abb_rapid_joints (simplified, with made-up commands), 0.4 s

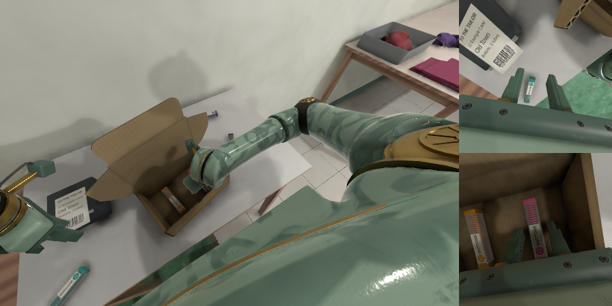R joints 62 32 -90 126 64 -107 113, 389 -71 30, 39 10 -91, 25 -97 0, 38. L joints 112 57 -113 132 115 -92 42, 372 231 149, 0 1 -100, -86 -51 0, 38. Torso joints 295. Base. Camera 143 -37 537, 46 -29 -84, -53 -85 0
T_ROB_R: MoveAbsJ [62.1,31.8,-90.0,126.1,63.7,-106.8,113.0], v10, fine, tool0;
T_ROB_R: g_MoveTo 38.4;
T_ROB_L: MoveAbsJ [112.0,57.3,-112.8,132.0,114.6,-91.8,41.5], v10, fine, tool0;
T_ROB_L: g_MoveTo 38.3;
Set_torso [294.7];
Set_base [0.0,0.0,0.0];

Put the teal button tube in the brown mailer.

T_ROB_R: MoveAbsJ [70.4,34.8,-85.1,133.1,77.7,-108.3,102.9], v200, fine, tool0;
Set_base [0.0,0.2,0.0];
